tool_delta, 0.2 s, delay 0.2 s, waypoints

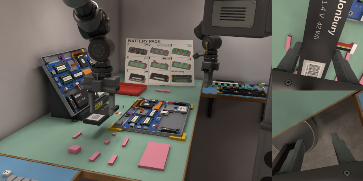R 372 324 1321, 0 100 0, 53 0 85, 50. L -108 311 852, -1 100 0, 96 1 -29, 57. Base. Camera 1222, 1 27 96, 100 -3 0

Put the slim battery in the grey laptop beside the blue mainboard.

R500500501500500502500 L517543500498501500490 B500500500
